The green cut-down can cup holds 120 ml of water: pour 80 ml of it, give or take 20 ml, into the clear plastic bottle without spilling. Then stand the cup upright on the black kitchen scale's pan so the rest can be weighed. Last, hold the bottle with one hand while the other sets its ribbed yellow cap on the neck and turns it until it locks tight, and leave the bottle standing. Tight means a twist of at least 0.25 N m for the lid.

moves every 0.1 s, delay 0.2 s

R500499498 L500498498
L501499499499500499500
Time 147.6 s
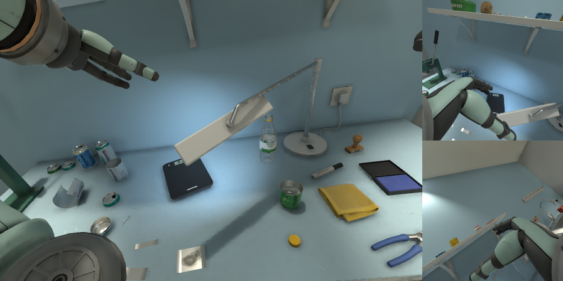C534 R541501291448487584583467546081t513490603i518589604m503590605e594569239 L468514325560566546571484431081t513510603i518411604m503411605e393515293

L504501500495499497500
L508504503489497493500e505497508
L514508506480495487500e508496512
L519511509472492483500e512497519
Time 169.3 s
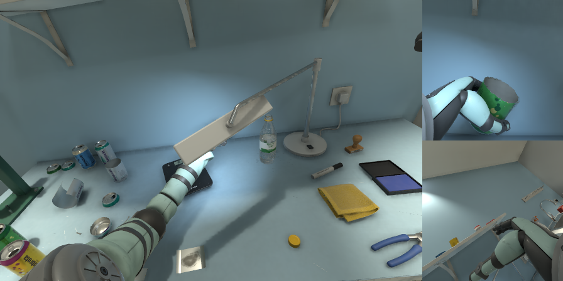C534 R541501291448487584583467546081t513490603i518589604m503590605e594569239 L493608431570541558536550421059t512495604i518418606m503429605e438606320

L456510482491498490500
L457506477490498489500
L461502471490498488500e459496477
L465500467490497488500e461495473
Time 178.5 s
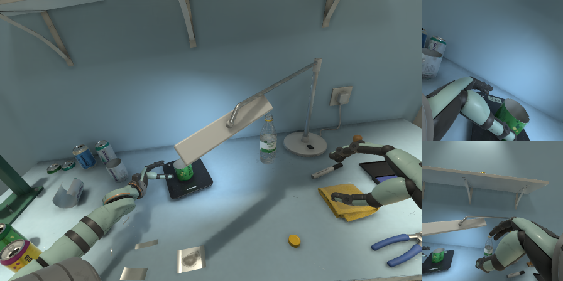C534 R539555307440559554530454583051t513508605i518571605m504571605e607573218 L439615388581529551554499416081t513510603i518412605m503411605e389596278

hold
hold
hold
hold
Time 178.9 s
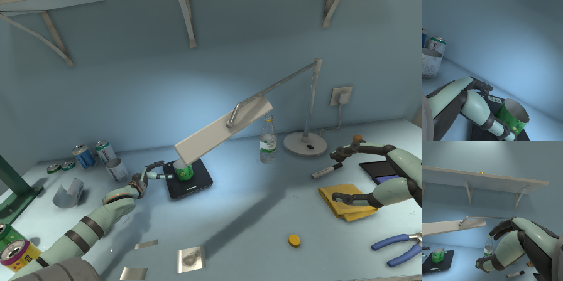C534 R539555307440559554530454583051t513508605i518571605m504571605e607573218 L439615388581529551554499416081t513510603i518412605m503411605e389596278

hold
hold
hold
hold
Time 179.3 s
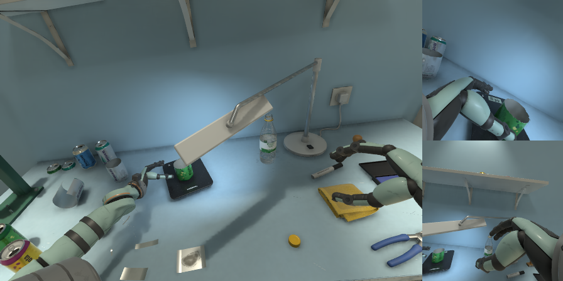C534 R539555307440559554530454583051t513508605i518571605m504571605e607573218 L439615388581529551554499416081t513510603i518412605m503411605e389596278

hold
hold
hold
hold
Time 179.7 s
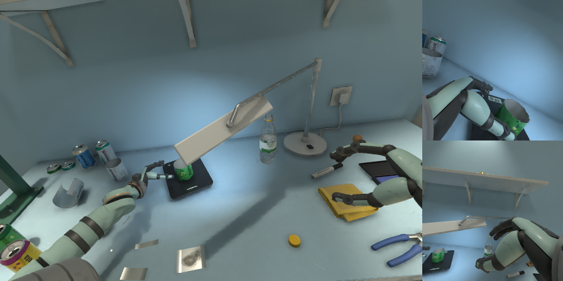C534 R539555307440559554530454583051t513508605i518571605m504571605e607573218 L439615388581529551554499416081t513510603i518412605m503411605e389596278

hold
hold
hold
hold
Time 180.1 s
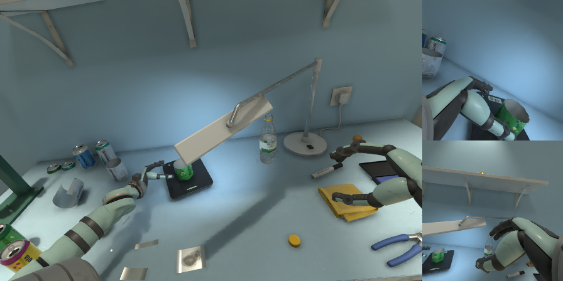C534 R539555307440559554530454583051t513508605i518571605m504571605e607573218 L439615388581529551554499416081t513510603i518412605m503411605e389596278

hold
hold
hold
hold
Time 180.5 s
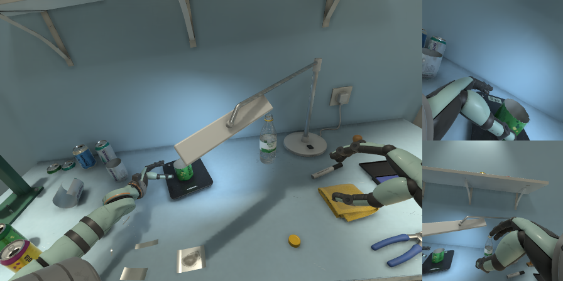C534 R539555307440559554530454583051t513508605i518571605m504571605e607573218 L439615388581529551554499416081t513510603i518412605m503411605e389596278

hold
hold
hold
hold
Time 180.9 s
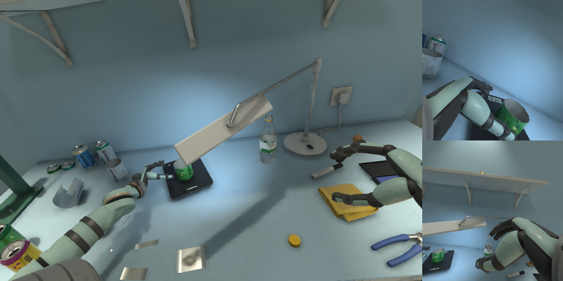C534 R539555307440559554530454583051t513508605i518571605m504571605e607573218 L439615388581529551554499416081t513510603i518412605m503411605e389596278

hold
R499506501499499497500 L508493503501500500500
R498515504497497493500 L518488507502500500500
R499524507494495490500 L530484511502501501500e513509520
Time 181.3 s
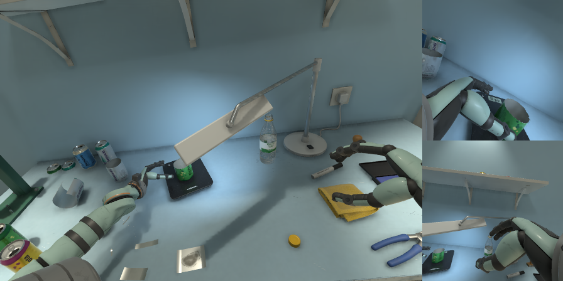C534 R539556307441560554530454584051t513508605i518571605m504571605e607573218 L440614388581529551554499416081t513510603i518412605m503411605e390597279

R499531510492494488500 L539481515503502501500e516509527
R498533511492494487500 L543482515502502502500
R498534510492494486500 L545485514501502503500
R498534510492493486500 L546488513499503504500
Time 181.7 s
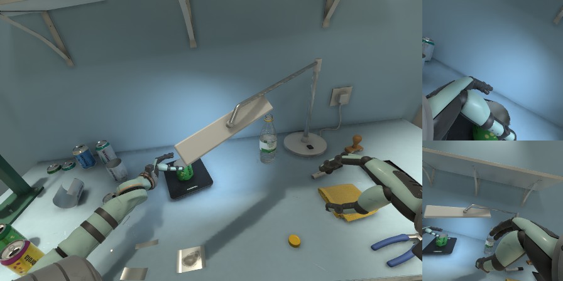C534 R538568311448573544516458589051t513508605i518571605m504571605e607570221 L454608394581528551552503415081t513510603i518412605m503411605e396601289

R498534510492493486500 L547492511498504504500
R497534510491494486500 L548496509497504505500
R497534510491494486500 L548500508496504506500e525497532
R497534510492494487500 L548503507496505506500
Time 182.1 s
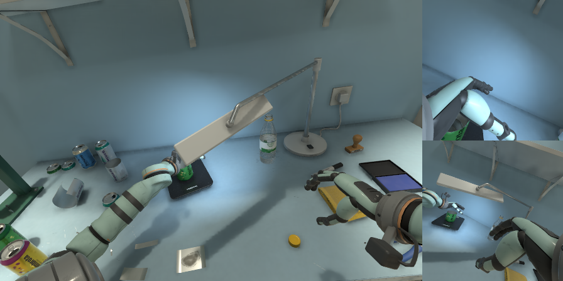C534 R537584315461587529498468595051t513508605i518571605m504571605e604566227 L474605400582534547548504413081t513510603i518412605m503411605e407603303

R497534510492494487500 L548505505495505505500
R497534511492494486500 L548505504495504505500
R497534510492494486500 L547504505496504505500
R497533510493494487500 L547504505497504504500
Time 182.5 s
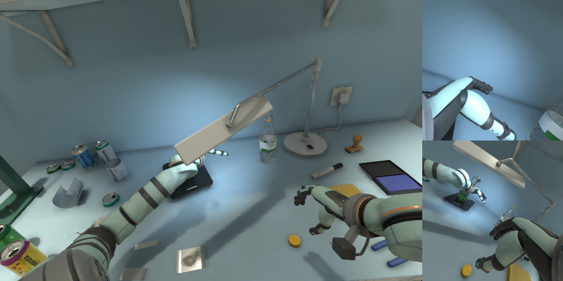C534 R537601320478597514484482597051t513508605i518571605m504571605e598565236 L495607404581543539542502409081t513510603i518412605m503411605e420603315

R497531509493494488500 L543502504498503503500e535498518
R497522506495495490500 L532500502499502502500
R498513503497497494500 L520499501
R499505500499499497500 L509498500500501500500
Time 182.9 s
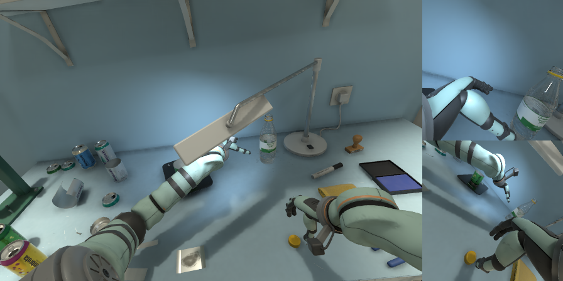C534 R536616324496600502473497596051t513508605i518571605m504571605e590566244 L515610406580549533538500408081t513510603i518412605m503411605e434603322

hold
L500497498
R500498499
hold
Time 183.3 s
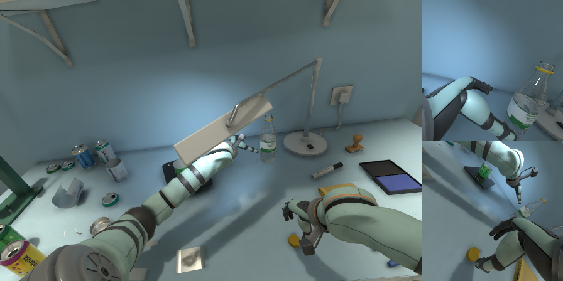C534 R535618324500600500471500596051t513508605i518571605m504571605e589566245 L518610407581550532537500407081t513510603i518412605m503411605e436602323

hold
hold
hold
hold
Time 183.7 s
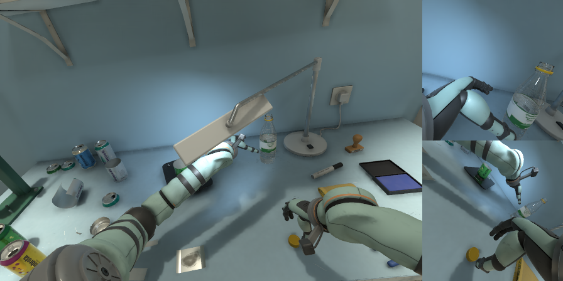C534 R536618325500600500471500596051t513508605i518571605m504571605e589566245 L518610407581550532537500407081t513510603i518412605m503411605e436602323

hold
hold
hold
hold
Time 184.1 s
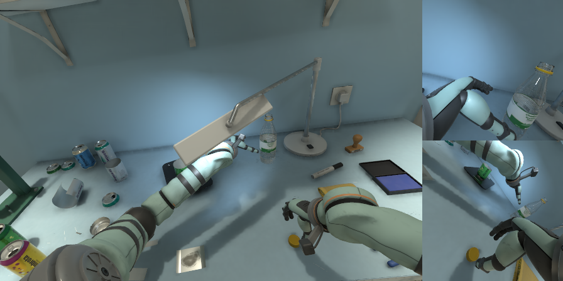C534 R536618325500600500471500596051t513508605i518571605m504571605e589566245 L518610407581550532537500407081t513510603i518412605m503411605e436602323

hold
hold
hold
hold
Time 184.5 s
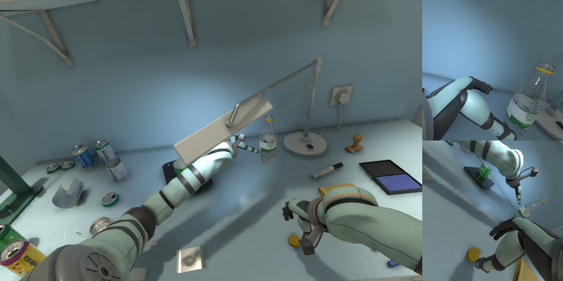C534 R536618325500600500471500596051t513508605i518571605m504571605e589566245 L518610407581550532537500407081t513510603i518412605m503411605e436602323

hold
hold
hold
hold
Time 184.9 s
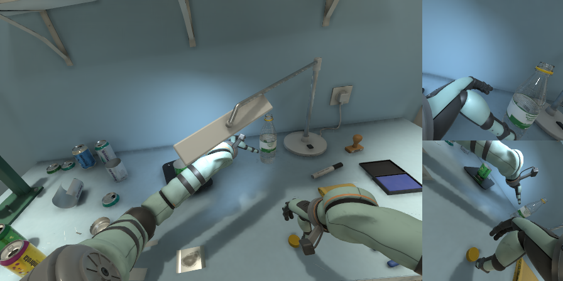C534 R536618325500600500471500596051t513508605i518571605m504571605e589566245 L518610407581550532537500407081t513510603i518412605m503411605e436602323

hold
hold
hold
hold
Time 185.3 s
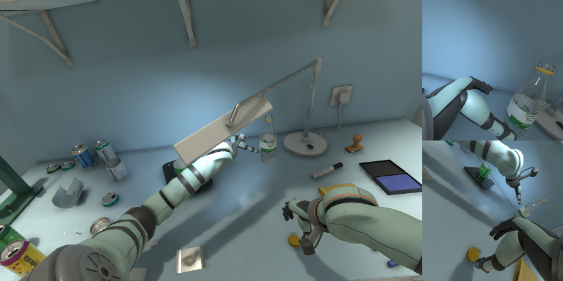C534 R536618325500600500471500596051t513508605i518571605m504571605e589566245 L518610407581550532537500407081t513510603i518412605m503411605e436602323

hold
hold
hold
hold
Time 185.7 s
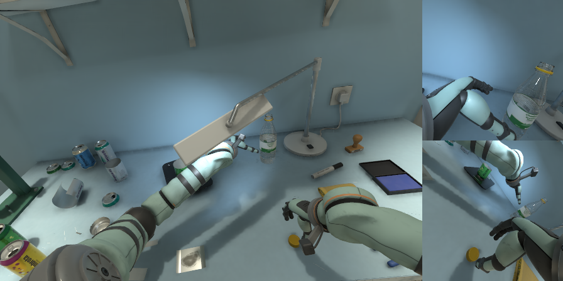C534 R536618325500600500471500596051t513508605i518571605m504571605e589566245 L518610407581550532537500407081t513510603i518412605m503411605e436602323

hold
hold
hold
hold
